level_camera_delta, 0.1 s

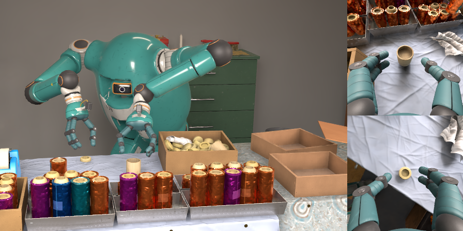R -297 584 1834, 29 88 -37, -62 -12 -78, 57, tips 0 -38 146, 12 36 147, -12 36 147. L -111 560 1703, -7 64 -77, -100 -1 9, 69, tips 0 44 146, 12 -42 147, -12 -42 147. Camera 644, 1 25 97, 100 -2 0

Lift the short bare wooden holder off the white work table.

R500500500500500500501t500500500i500500500m500500500 L498528479500500500493t500495500i500504500m500504500
